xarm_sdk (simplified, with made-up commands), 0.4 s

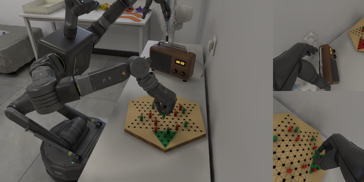R 654 -275 95, 0 0 -100, 100 8 0, 0, tips 15 36 124, 16 58 125, 7 45 63, -10 42 56, -22 42 51. L 512 137 330, 0 0 -100, -100 0 0, 96, tips 15 12 123, 21 -106 124, 4 -106 125, -13 -107 122, -28 -104 102. Base. Camera 734 -895 625, -24 78 -57, 96 29 0
right.set_servo_cartesian([654.2, -275.3, 94.5, -179.7, -0.1, 94.8])
right.set_gripper_position(0)
right.move_thumb(15.1, 36.4, 124.2)
right.move_index(15.9, 58.2, 125.2)
right.move_middle(6.8, 44.6, 62.8)
right.move_ring(-10.2, 42.2, 56.2)
right.move_little(-21.8, 41.6, 51.2)
left.set_servo_cartesian([511.9, 137.5, 330.1, 179.9, 0.0, -89.9])
left.set_gripper_position(850)
left.move_thumb(15.1, 12.0, 123.1)
left.move_index(21.1, -105.6, 124.2)
left.move_middle(4.0, -106.2, 125.3)
left.move_ring(-12.5, -106.9, 121.5)
left.move_little(-28.1, -104.4, 102.2)
base.move(0.0, 0.0, 0.0)

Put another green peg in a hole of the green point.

right.set_servo_cartesian([687.1, -339.8, 89.1, -180.0, 0.0, 94.7])
right.move_thumb(16.1, 46.0, 120.5)
right.move_index(18.0, 47.9, 122.0)
right.move_middle(6.8, 44.6, 62.7)
right.move_ring(-10.2, 43.6, 55.5)
right.move_little(-21.1, 40.7, 51.7)
left.set_servo_cartesian([512.0, 137.4, 330.1, 179.8, 0.0, -89.9])
base.move(-0.2, 0.0, 0.0)
